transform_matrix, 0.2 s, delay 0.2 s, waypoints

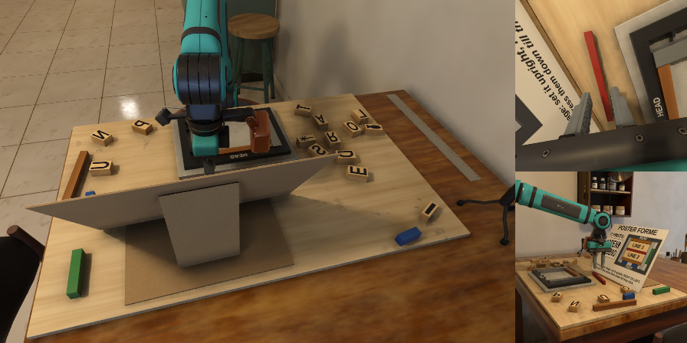R 718 83 83, 0 0 -100, -99 -13 0, 28. Camera 1215 202 593, -70 -2 -71, -6 100 3
matrix: 0.132 -0.991 -0.002 0.718 -0.991 -0.132 -0.001 0.083 0.001 0.002 -1.000 0.083; gripper: 0.028

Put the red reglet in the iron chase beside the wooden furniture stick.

matrix: 0.143 -0.990 0.000 0.719 -0.990 -0.143 0.000 0.084 -0.001 0.000 -1.000 0.067; gripper: 0.027
